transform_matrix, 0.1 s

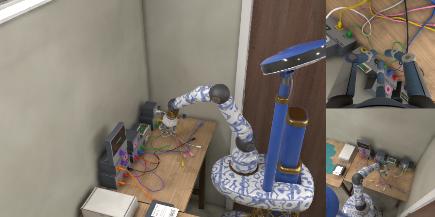R 522 -165 971, 26 -30 -92, 0 95 -31, 23, tips 0 -19 147, 17 10 146, -17 10 147. Base. Camera 140 1453 2189, 20 -82 -54, -98 -21 -4
matrix: -0.966 -0.004 0.259 0.522 -0.084 0.950 -0.299 -0.165 -0.245 -0.311 -0.918 0.971; gripper: 0.023; thumb: 0.000 -0.019 0.147; index: 0.017 0.010 0.146; middle: -0.017 0.010 0.147
base: 0.000 0.000 0.000

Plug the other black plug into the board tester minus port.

matrix: -0.974 0.207 0.092 0.506 0.168 0.933 -0.319 -0.186 -0.152 -0.295 -0.943 0.969; gripper: 0.022; thumb: 0.000 -0.019 0.146; index: 0.017 0.010 0.147; middle: -0.017 0.009 0.147
